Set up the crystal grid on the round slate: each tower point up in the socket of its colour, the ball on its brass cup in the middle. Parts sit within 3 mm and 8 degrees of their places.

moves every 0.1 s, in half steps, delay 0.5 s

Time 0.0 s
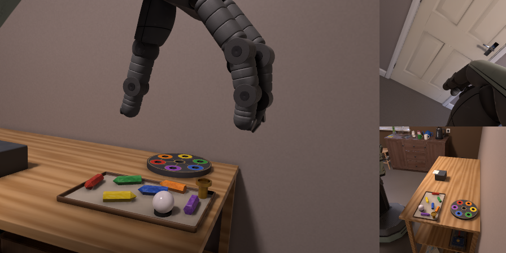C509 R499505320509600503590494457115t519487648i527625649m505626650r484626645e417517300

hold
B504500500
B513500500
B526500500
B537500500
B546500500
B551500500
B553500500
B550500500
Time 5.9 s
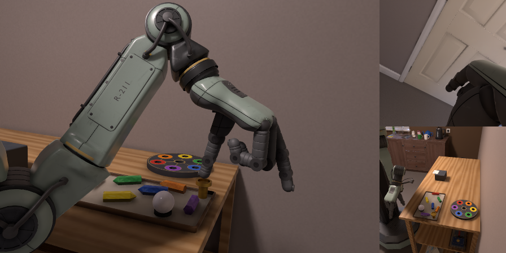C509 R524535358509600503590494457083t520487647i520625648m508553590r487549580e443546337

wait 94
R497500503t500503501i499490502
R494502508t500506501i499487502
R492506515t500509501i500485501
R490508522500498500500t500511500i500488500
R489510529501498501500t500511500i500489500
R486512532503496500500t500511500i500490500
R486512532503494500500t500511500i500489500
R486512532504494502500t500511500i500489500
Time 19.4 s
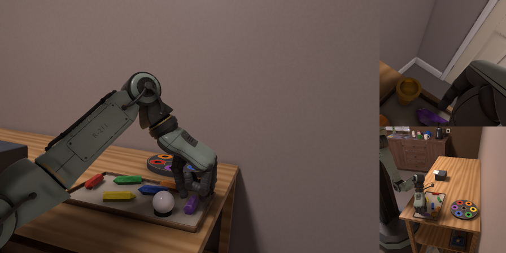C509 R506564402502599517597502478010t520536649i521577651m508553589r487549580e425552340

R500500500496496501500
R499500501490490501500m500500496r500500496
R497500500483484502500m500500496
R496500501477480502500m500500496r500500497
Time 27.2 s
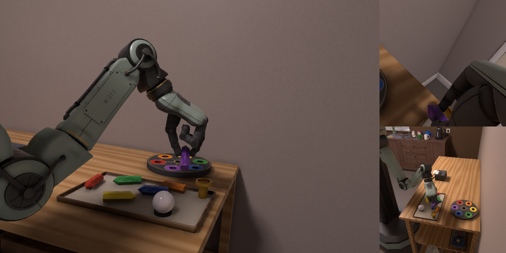C509 R499543428500596529600499502007t519538648i521574650m509554575r487552567e430545355

R491498535535500500500
R490500536535500500500
R490504536535498500500
R491506538537500499500
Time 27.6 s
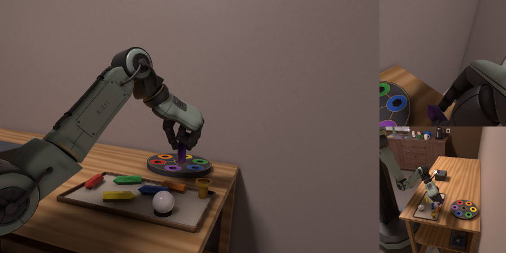C509 R497542436499586551600500503007t519538648i521574650m509554575r487552567e427549349

R491508538538500501500
R489516539537498502500
R491526541535500500500
R491540538528500499500
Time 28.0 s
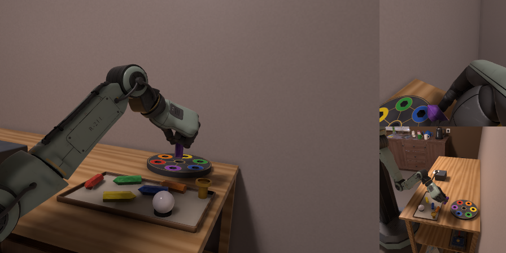C509 R495541445498570572600500503007t519538648i521574650m509554575r487552567e423552343

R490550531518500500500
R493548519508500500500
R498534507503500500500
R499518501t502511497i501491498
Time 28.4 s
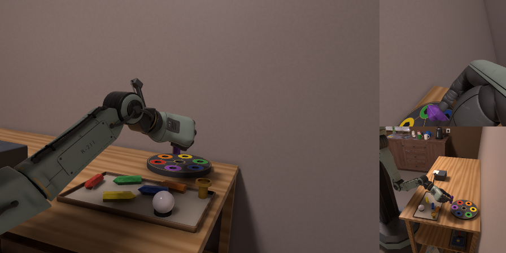C509 R493543455497547588600500504007t519538648i521574650m509554575r487552567e418555337

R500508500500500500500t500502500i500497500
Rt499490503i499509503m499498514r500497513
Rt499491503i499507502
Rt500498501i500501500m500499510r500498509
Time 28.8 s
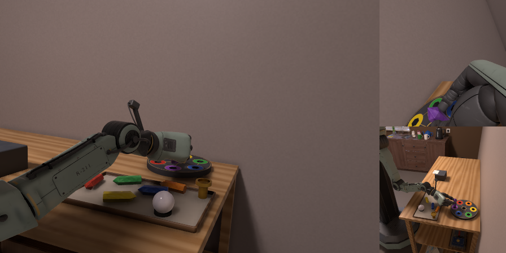C509 R492553460497539592600499504000t521548645i523565647m509554575r487552567e416556336

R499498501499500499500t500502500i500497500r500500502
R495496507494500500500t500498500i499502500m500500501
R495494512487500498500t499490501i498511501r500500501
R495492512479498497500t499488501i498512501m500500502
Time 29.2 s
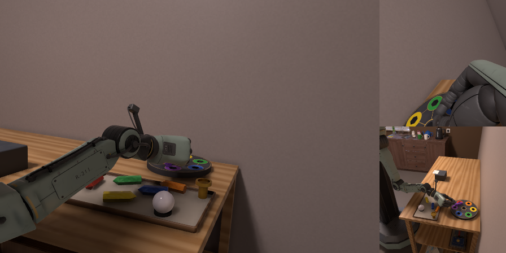C509 R492553460497539592600499504002t520541648i522572649m508552587r487548578e415556335

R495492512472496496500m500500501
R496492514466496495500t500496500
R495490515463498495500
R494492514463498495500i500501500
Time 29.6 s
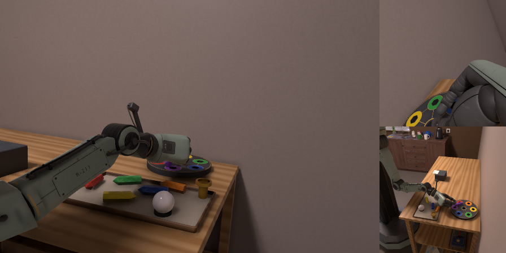C509 R491553461497543590600498504004t519540648i521572649m508552589r487548579e416555337

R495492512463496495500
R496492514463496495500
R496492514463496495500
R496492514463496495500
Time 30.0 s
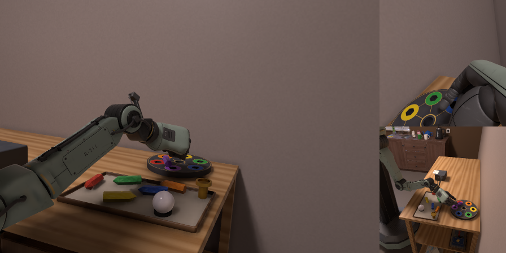C509 R490552463497564577600496507016t519531648i520580650m508552590r487549579e420552346

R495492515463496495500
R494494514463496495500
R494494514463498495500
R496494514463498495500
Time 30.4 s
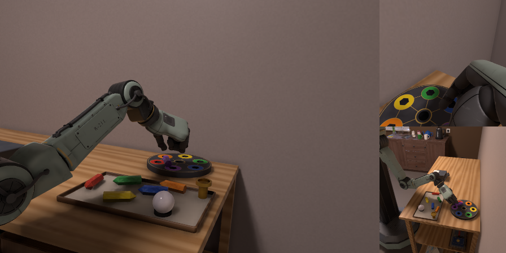C509 R489551465498583556599495511016t519531648i520581650m508552590r487549579e424545358

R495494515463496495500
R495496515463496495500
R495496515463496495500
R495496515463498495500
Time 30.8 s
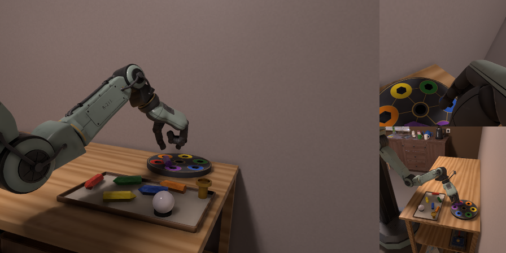C509 R488550467500595531599495514016t519531648i520581650m508552590r487549579e426537371

R493496517463498495500
R495496515465496494500
R495496515469496496500
R495496515475498496500
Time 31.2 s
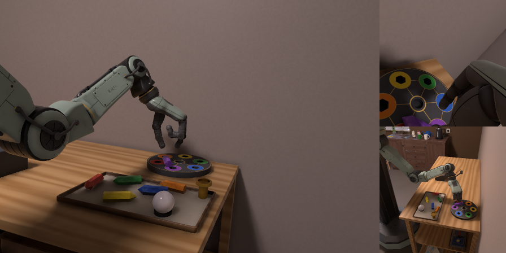C509 R487550469503600503598496519016t519531648i520581650m508552590r487549579e427525383

R494496514482498498500
R494498511490498498500
R497498508496500498500
hold
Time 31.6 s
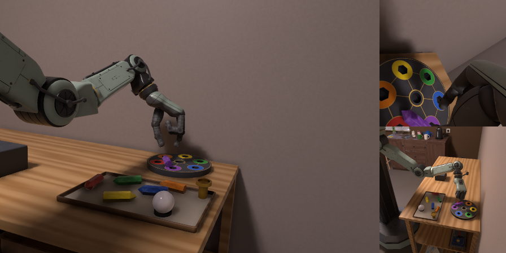C509 R486549472507597476598498521016t519531648i520581650m508552590r487549579e427511395

hold
hold
hold
R500514500
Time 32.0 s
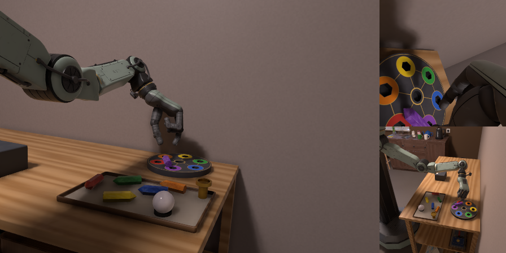C509 R485548474509594467598499522016t519531648i520581650m508552590r487549579e426501400

R500530503500498500500
R498546504
R498556504
R500552503
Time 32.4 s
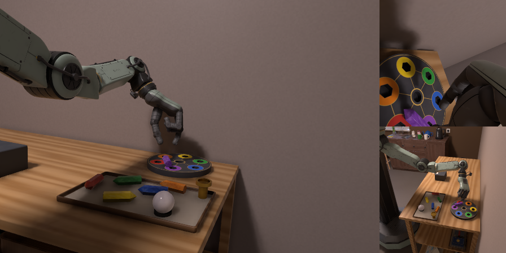C509 R485548474509594467598499522016t519531648i520581650m508552590r487549579e426501400

R500538503501498501500t500501500i500498500
R501524501t500504500i500495500
R500516500
Rt501504500i501495500
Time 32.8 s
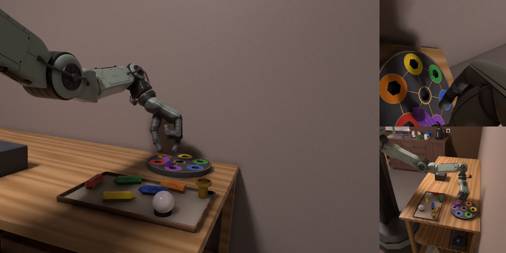C509 R485558475509594467597499523016t519531648i520581650m508552590r487549579e426501400

R499506501500500500500t501504500i501494500
Rt500503500
Rt500503499i501494498
Rt501510497i502488496m500500497r500500497
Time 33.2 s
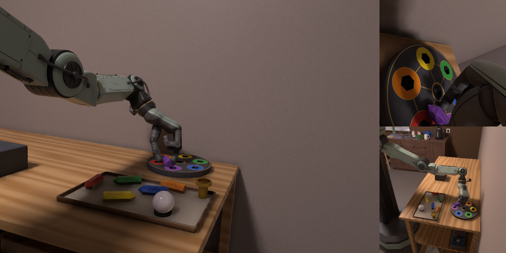C509 R485564475509594467597499524012t519534648i520578650m508552590r487549579e426500401

Rt502517495i503481494m500499496r500500496
R497500500t502517495i504480493
R496494501i504479493m500500496r500500497
R497478503t502517495m500500496r500500497
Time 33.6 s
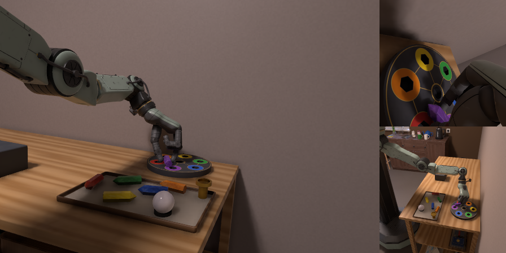C509 R485563475509594467597498523010t519535649i520577651m508552590r487549579e426500401

R500460503t501512497i501487497m500500496r500500497
R499458501t501507498i500493498m500500496r500501497
R499466501t501509498m500500496r500501497
R499480501t501511497i501491497m500500496r500501497
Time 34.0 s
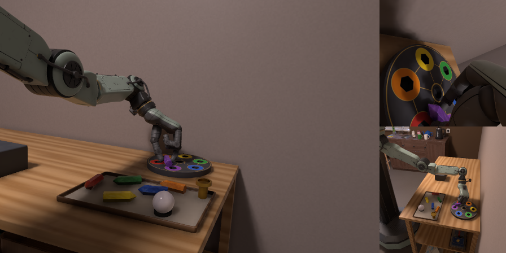C509 R485563475509594467597499524008t519536648i522574650m508552585r487549575e426500401

Rt502513497i502489497m500500497r500501497
Rt502515496i502487496m500501497
Rt502516495i502485495r500501498
R501496499t502517495i502483495m500502499r500501499
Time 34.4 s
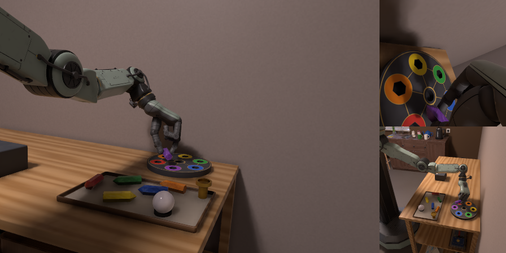C509 R484555476509594467597499524007t519536648i521574650m508552580r487550571e426500401

R502484496503500500500t502516495i502485495m500501499
R505474493506502500500t501514496i502486496
R505472490513502502500
R505476488520502504500t502514496i502487496
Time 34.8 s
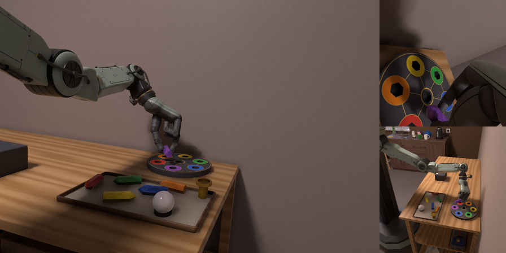C509 R484554476509594467597499524007t520537648i521574650m508553576r487551568e426500401

R505480485524504503500t502513496
R505482485530504503500
R507482483534504505500
R508484482537506505500i502488496
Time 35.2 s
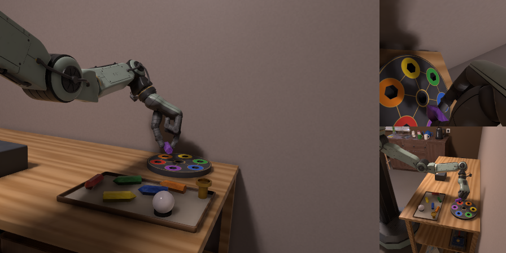C509 R485550475508596472597498523007t520537648i521574650m508554575r487551568e426505398

R507486481537506505500
R507490481537504505500
R507490481537504505500
R507492481537506505500
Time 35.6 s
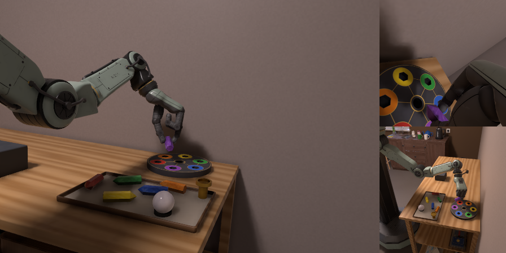C509 R486546472505600495598496519007t520537648i521574650m508554575r487551568e427519389

R507492481537506505500
R508494479537504505500
R508496479537504505500
R508500479537506505500
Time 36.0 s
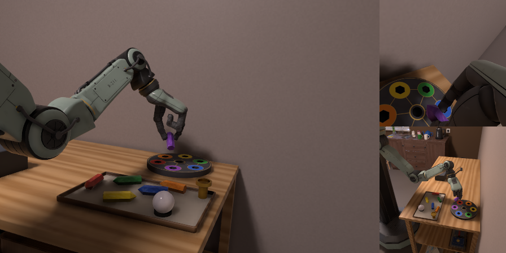C509 R487543469502597524599495514008t520537648i521573650m508554575r487551568e427531378

R508504479537506505500
R507508478539504505500
R507512481539504505500
R507516483537506505500
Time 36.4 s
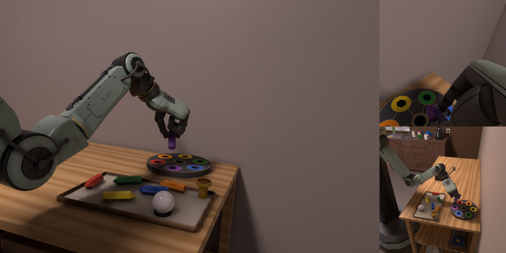C509 R489541466500586550599495509008t520537648i521573650m508554575r487551568e426540365

R504520486537506505500
R502526487538504503500
R503530489535504503500
R503536492528504504500
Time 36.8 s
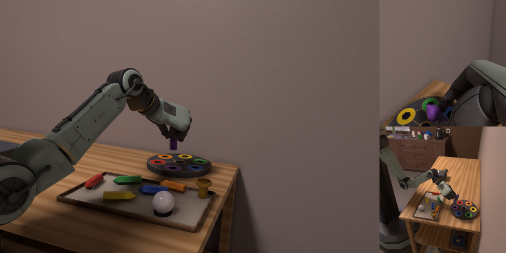C509 R491542463499568573600497504008t520537648i521573650m508554575r487551568e423549352

R500538494520504501500
R500532497511502501500
R500522500
R501512499
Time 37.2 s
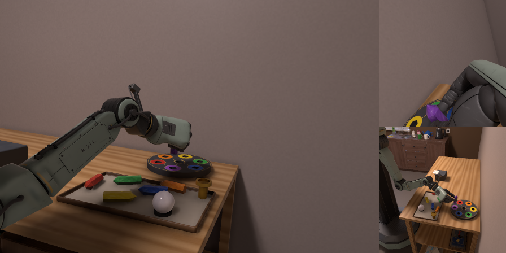C509 R492546460500546589600500500008t520537648i521573650m508554575r487551568e417554340

hold
hold
R500502500
R500510500499494499500
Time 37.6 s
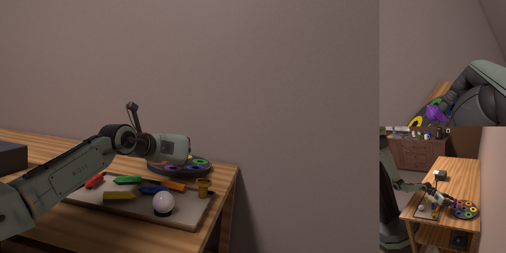C509 R492553460501536593600501499008t520537648i521573650m508554575r487551568e415556336

R500516500500490497500
R501516499
R501510499
R500508500
R500508500
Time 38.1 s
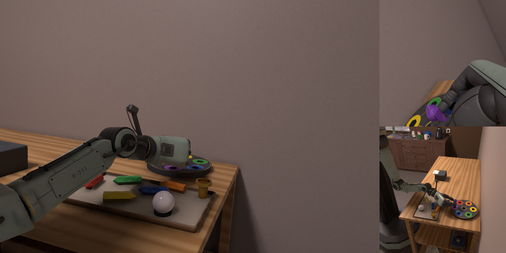C509 R492554460500537593600501499008t520537648i521573650m508554575r487551568e415556335

R499508499
R500508500500498500500
hold
hold
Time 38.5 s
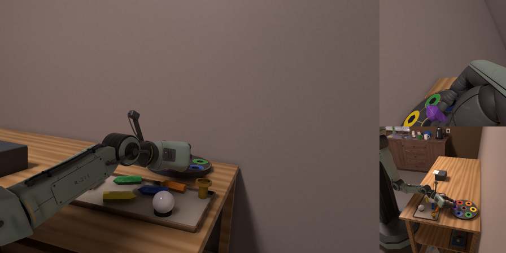C509 R492557460497536593600500503008t520537648i521573650m508554575r487551568e415556335

hold
hold
R500504500
R500508500
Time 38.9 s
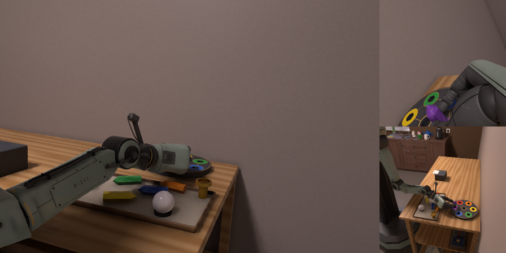C509 R492559460497537593600500504008t520537648i521573650m508554575r487551568e415556334

R500508500
R500506500t500510498i501492498
Rt500503499i500497499
Rt500499500i500501500
R500502500
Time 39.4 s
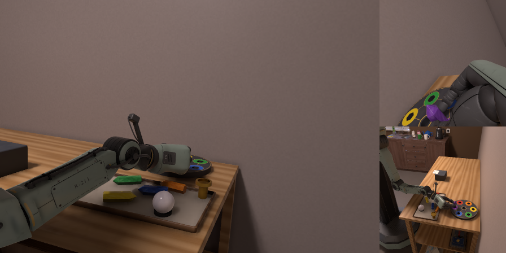C509 R492559460497537593600500504008t520537648i521573650m508554575r487551568e415556334

Ri500501500
Rt500499500i500501500
Rt500497500i500503500
Rt500496500i500504500
